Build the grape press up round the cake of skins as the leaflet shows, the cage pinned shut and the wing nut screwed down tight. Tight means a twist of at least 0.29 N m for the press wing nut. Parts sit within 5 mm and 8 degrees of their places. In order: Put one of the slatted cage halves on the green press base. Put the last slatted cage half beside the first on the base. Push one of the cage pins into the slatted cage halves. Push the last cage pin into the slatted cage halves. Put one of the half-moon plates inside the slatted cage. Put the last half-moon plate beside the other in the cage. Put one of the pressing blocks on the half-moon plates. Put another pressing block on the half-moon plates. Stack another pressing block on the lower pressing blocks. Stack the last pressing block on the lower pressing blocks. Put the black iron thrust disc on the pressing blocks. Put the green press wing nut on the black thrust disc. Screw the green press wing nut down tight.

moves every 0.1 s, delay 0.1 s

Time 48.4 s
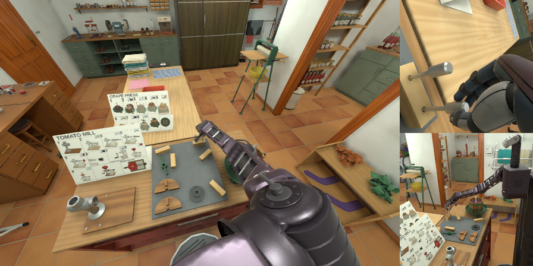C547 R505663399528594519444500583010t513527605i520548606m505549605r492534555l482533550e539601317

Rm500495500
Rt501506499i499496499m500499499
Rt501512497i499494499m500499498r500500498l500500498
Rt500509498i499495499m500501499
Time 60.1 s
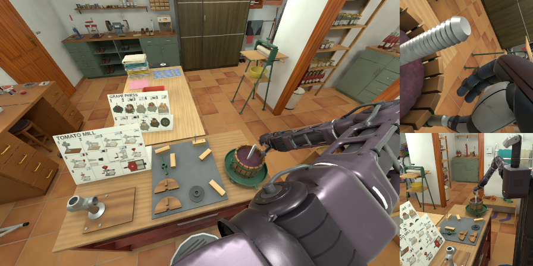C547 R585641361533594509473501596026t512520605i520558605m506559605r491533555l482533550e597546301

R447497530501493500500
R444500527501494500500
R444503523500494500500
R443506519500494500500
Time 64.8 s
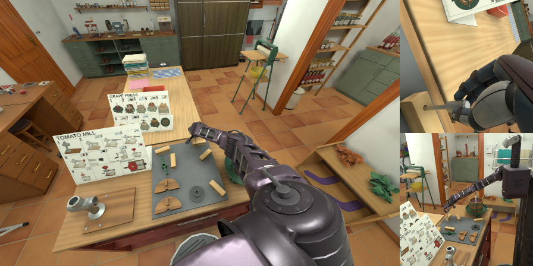C547 R494663396528594519444500583007t513530605i520550606m505550606r492533551l482533546e536594322

R500481499
R501471498
R503467496r500501498l500501498
R510464490
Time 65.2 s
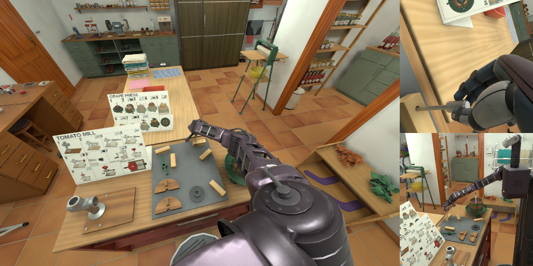C547 R494656396528594520444500583007t513530605i520550606m505550606r492533550l482533545e542591324

R521460480
R531458471e556477496
R536459465m500494497r500501499l500501499e559472492
R539464460499499500500
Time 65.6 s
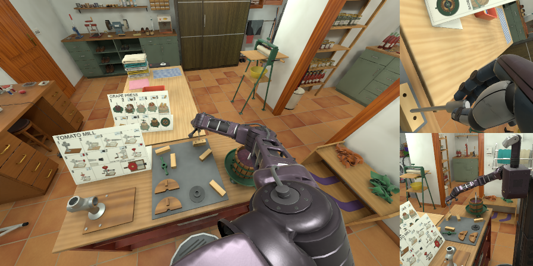C547 R504638386528594520444499583007t513530605i520550606m505550606r492534548l482534543e561583322

R540469456499498500500
R541475453499497500500
R542479451499497500500
R542481451499497500500r500501499
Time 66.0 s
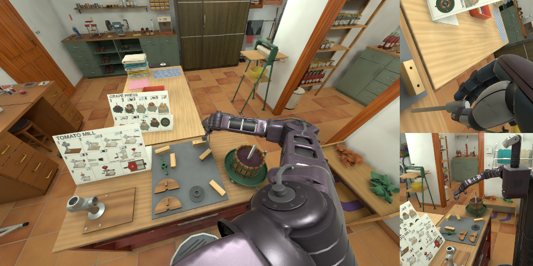C547 R519628371527594521441499581007t513530605i520550606m506550606r492535547l481535542e583569314

R542482451499496500500
R538487455
R532494463499497499500
R525504473
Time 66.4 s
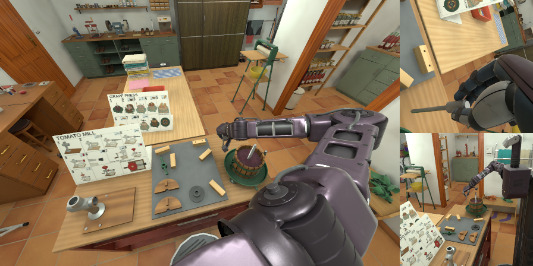C547 R534622354526594522438499578007t513530605i520550606m506550606r492536547l481535542e595550304

R519514483
R512515490
R505509496499500500500
hold
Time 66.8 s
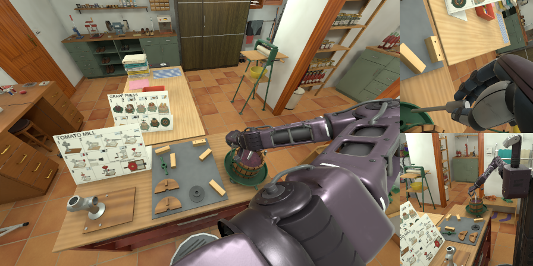C547 R542626347526594522437499577007t513530605i520550606m506550606r492536547l481535542e597546301

R499500499
hold
R500500499
R502502497
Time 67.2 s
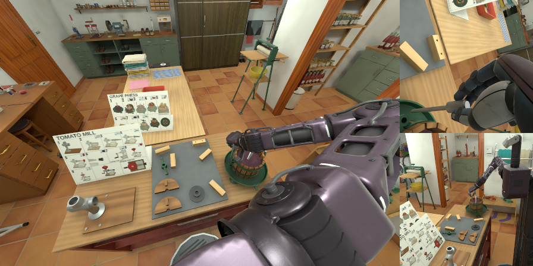C547 R542627347526594522437500577007t513530605i520550606m506550606r492536547l481535542e597546301

R504503494
R505504492
R505503493
R504502496
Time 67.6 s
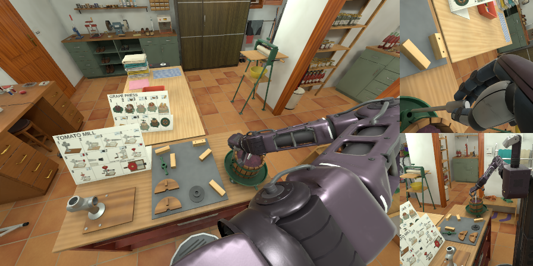C547 R544628345526594522437500577007t513530605i520550606m506550606r492536547l481535542e597544300

hold
R499500499
hold
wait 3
R498500501
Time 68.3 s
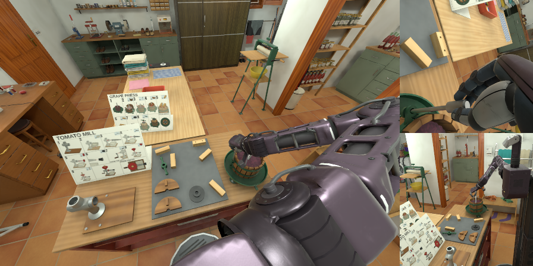C547 R545629344526594522437500577007t513530605i520550606m506550606r492536547l481535542e597544300

hold
hold
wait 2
R499500500
R500502501
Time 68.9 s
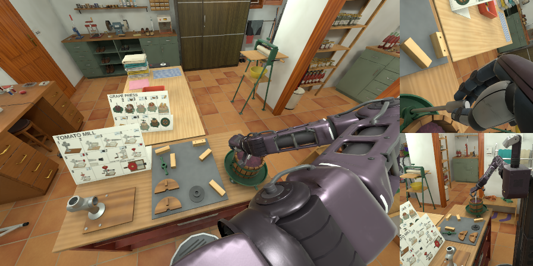C547 R545629345526594522437500578007t513530605i520550606m506550606r492536547l481535542e597544300

R500503501
R500504500
R500504499
R500504498
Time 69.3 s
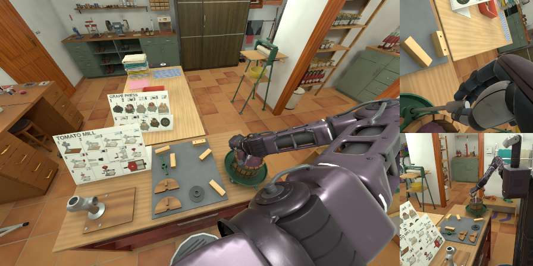C547 R545630345526594522437500577007t513530605i520550606m506550606r492536547l481535542e597545301

R500504497
R499505498
R499506499
R500505500
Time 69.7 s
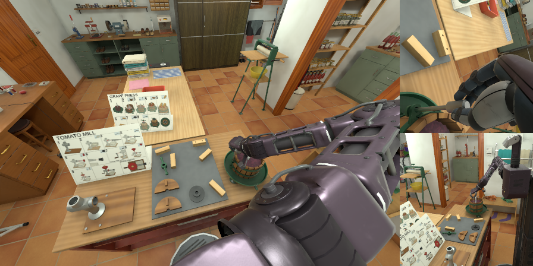C547 R545633345526594522437500577007t513530605i520550606m506549606r492536547l481535542e597547301

R501505500
R501505501
R501504501
hold
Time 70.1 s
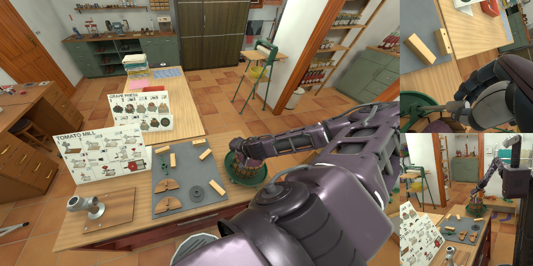C547 R546635345526594522437500577007t513530605i520550606m506549606r492536547l481535542e597548301

hold
hold
R499508499
R499517499
R498522499
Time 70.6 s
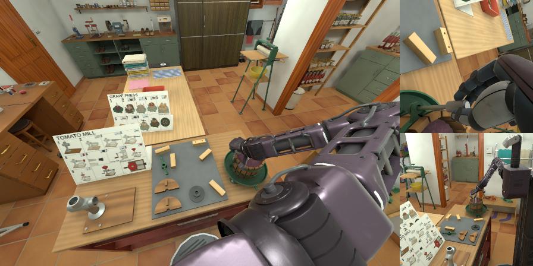C547 R546637345526594522437500577007t513530605i520550606m506549606r492536547l481535542e596550302

R499522500
R499522500
R499521499
R499518499
